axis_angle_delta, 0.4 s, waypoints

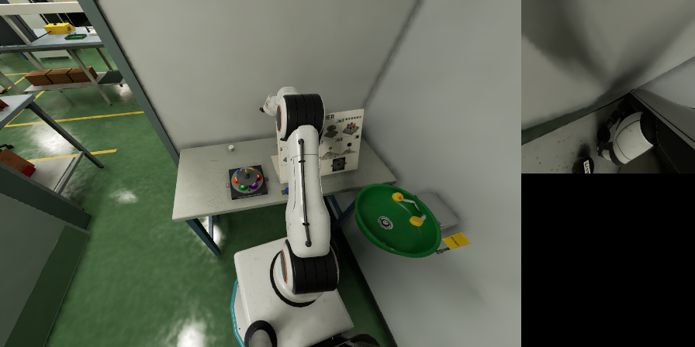R 718 -262 23, -18 -7 -98, 41 -91 0, 16, tips 22 41 177, 22 94 179, 9 62 106, -14 57 94, -31 55 85. Base. Head -16 52. Camera 14 134 717, 58 -17 -79, -28 -96 0

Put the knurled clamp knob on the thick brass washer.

position: 0.0 0.0 0.0; gripper: 0.0; thumb: 0.1 1.2 -0.4; index: 0.2 -1.3 -0.4; middle: 0.0 0.0 -0.5; ring: 0.0 0.0 -0.4; little: 0.1 0.1 -0.4
base: 0.0 0.0 0.0
